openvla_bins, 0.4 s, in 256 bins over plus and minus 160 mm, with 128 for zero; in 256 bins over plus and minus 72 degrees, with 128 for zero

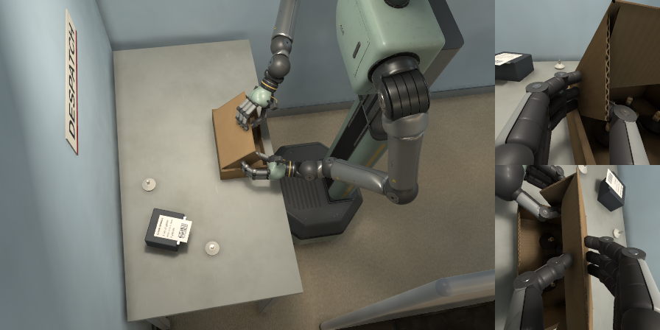R 2 -143 1546, -46 83 32, -75 -16 -65, 14, tips 0 -14 141, 23 16 144, 0 18 144, -23 19 144. L -8 -2 1559, -99 -10 3, 11 -90 42, 0, tips 0 12 144, 23 -3 145, 0 -3 144, -23 -4 146. Base. Camera 2304, 7 -42 -91

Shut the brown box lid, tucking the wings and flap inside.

128 128 128 128 127 128 1 128 130 127 128 125 127 128 125 127 128 124 127 128 128 128 128 128 128 0 128 128 128 128 128 128 128 128 128 128 128 128 128 128 128
